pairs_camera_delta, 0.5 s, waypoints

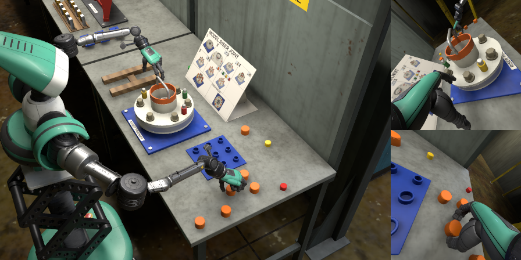R 147 240 1720, 1 72 69, 99 -12 12, 47, tips 15 16 124, 23 78 125, 6 78 125, -9 40 66, -21 39 60. L -212 -274 2060, 2 73 68, -74 -44 50, 96, tips 15 12 123, 23 -106 124, 7 -106 125, -10 -40 66, -22 -39 60. Base. Camera 2220, -1 -72 -70

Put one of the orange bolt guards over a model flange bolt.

R: position x=+0 y=+2 z=+2 rotation rx=-0.1 ry=+0.3 rz=+0.5 grip=-31 thumb thumb_x=+3 thumb_y=+39 thumb_z=-11 index index_x=-1 index_y=-22 index_z=-4 middle middle_x=-1 middle_y=-21 middle_z=-6 ring ring_x=+0 ring_y=+0 ring_z=-3 little little_x=+1 little_y=+0 little_z=-3 | L: position x=+1 y=+0 z=+0 thumb thumb_x=+1 thumb_y=+0 thumb_z=+0 index index_x=+0 index_y=+0 index_z=+0 middle middle_x=+0 middle_y=+0 middle_z=+0 ring ring_x=+0 ring_y=+0 ring_z=+0 little little_x=+0 little_y=+0 little_z=+0 | base forward=+0 left=+0 turn_left=+0.0
